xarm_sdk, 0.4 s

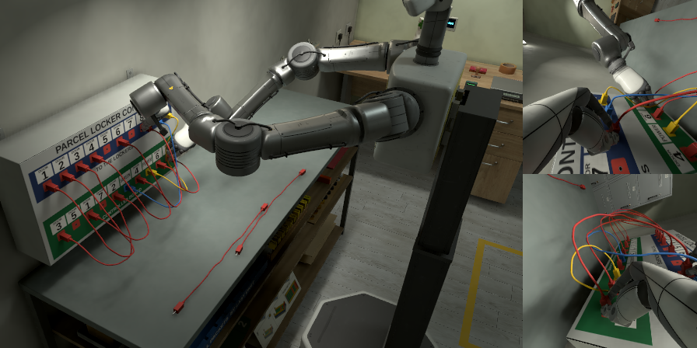R 777 212 175, 63 3 -78, -1 100 3, 0, tips 17 41 134, 18 65 136, 7 49 68, -11 46 60. L 780 318 343, 64 -5 -77, 1 100 -5, 1, tips 17 -38 133, 18 -63 136, 7 -48 68, -11 -47 60. Base. Camera -99 1295 1028, 37 -75 -56, -89 -46 3
right.set_servo_cartesian([776.5, 212.4, 175.4, 177.9, 39.1, 179.4])
right.set_gripper_position(0)
right.move_thumb(17.0, 41.0, 133.7)
right.move_index(18.1, 65.1, 135.6)
right.move_middle(7.1, 48.7, 68.1)
right.move_ring(-11.1, 46.4, 60.3)
left.set_servo_cartesian([780.2, 318.3, 343.2, -176.2, 39.6, -178.3])
left.set_gripper_position(6)
left.move_thumb(16.6, -38.5, 133.2)
left.move_index(17.7, -62.5, 135.6)
left.move_middle(7.4, -48.2, 67.7)
left.move_ring(-10.7, -46.8, 60.4)
base.move(0.0, 0.0, 0.0)

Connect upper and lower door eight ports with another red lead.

right.set_servo_cartesian([794.5, 208.3, 171.9, 178.1, 39.3, 179.1])
right.move_thumb(21.7, 79.6, 113.2)
right.move_index(25.1, 25.1, 113.6)
right.move_middle(7.0, 48.3, 68.4)
right.move_ring(-11.1, 46.0, 60.5)
left.set_servo_cartesian([795.2, 321.2, 339.1, -176.2, 39.8, -178.1])
left.set_gripper_position(0)
left.move_thumb(21.6, -75.5, 114.2)
left.move_index(25.7, -22.5, 112.6)
left.move_middle(7.3, -48.2, 67.9)
left.move_ring(-10.6, -46.1, 60.8)
